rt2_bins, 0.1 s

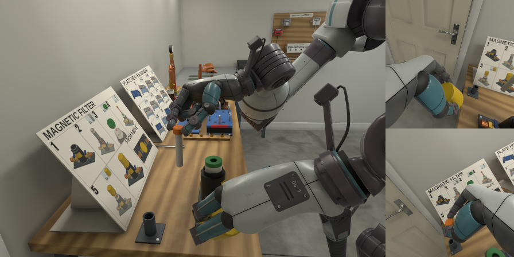R 793 62 255, 69 46 -56, 56 -83 0, 10, tips 21 36 153, 24 77 155, 9 55 80. L 772 267 178, 12 -63 -77, -98 -18 0, 50, tips 21 -23 153, 30 -92 154, 6 -94 154. Base. Camera 900 554 457, -25 -89 -39, -96 28 -3

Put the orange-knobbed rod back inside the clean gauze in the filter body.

0 114 123 128 128 128 142 255 128 128 128 128 128 128 128 128 128 128 128 128 128 128 128 180 128 128 128 128 128 128 128 128 128 128 128 128
